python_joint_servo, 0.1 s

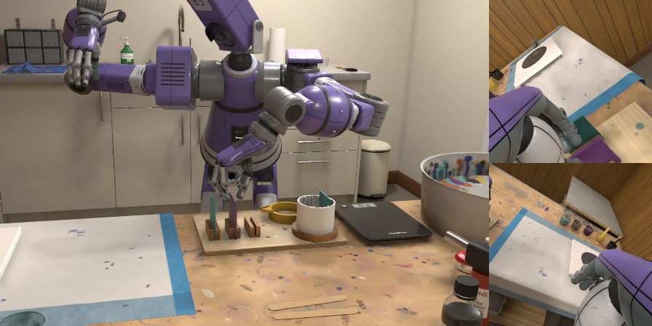R joints -37 72 132 128 109 -104 24, 282 -391 1066, 0 0 -100, 100 0 0, 96, tips 15 -12 123, 21 106 124, 4 106 125, -13 107 122. L joints 117 29 -74 85 96 -67 -24, 575 4 861, 0 0 -100, -24 97 0, 15, tips 15 -32 124, 23 -62 126, 7 -62 125, -10 -41 66. Torso joints 277. Base. Camera 1659 49 1250, -96 -2 -28, -3 100 2
right.servo_j([-0.651, 1.254, 2.296, 2.235, 1.905, -1.808, 0.426])
right.gripper.move(0.096)
right.move_thumb(0.015, -0.012, 0.123)
right.move_index(0.021, 0.106, 0.124)
right.move_middle(0.004, 0.106, 0.125)
right.move_ring(-0.013, 0.107, 0.122)
left.servo_j([2.037, 0.513, -1.294, 1.487, 1.670, -1.161, -0.423])
left.gripper.move(0.015)
left.move_thumb(0.015, -0.032, 0.124)
left.move_index(0.023, -0.062, 0.126)
left.move_middle(0.007, -0.062, 0.125)
left.move_ring(-0.010, -0.041, 0.066)
torso.move(0.277)
base.move(0.000, 0.000, 0.000)

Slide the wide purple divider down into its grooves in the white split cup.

left.servo_j([2.021, 0.515, -1.297, 1.489, 1.661, -1.149, -0.428])
left.move_thumb(0.015, -0.033, 0.125)
